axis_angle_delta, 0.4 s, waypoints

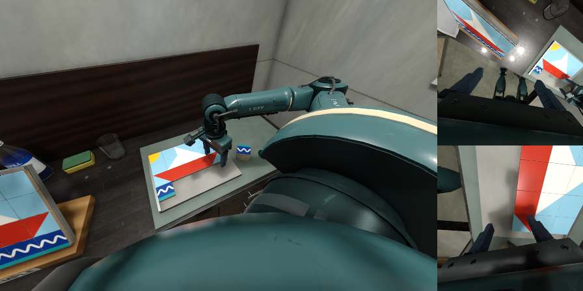R 341 -289 81, 1 -1 -100, 100 2 1, 72. L 462 122 375, 0 0 -100, 1 -100 0, 110. Base. Head -45 46. Camera 86 -57 500, 49 -49 -72, -70 -71 0

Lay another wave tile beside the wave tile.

right position: -2.2 -9.4 0.0; rotation: 0.00 0.00 -1.00 35.8
left position: 0.0 0.0 0.0; rotation: -0.30 -0.51 -0.80 0.5
base: -0.1 0.0 0.0
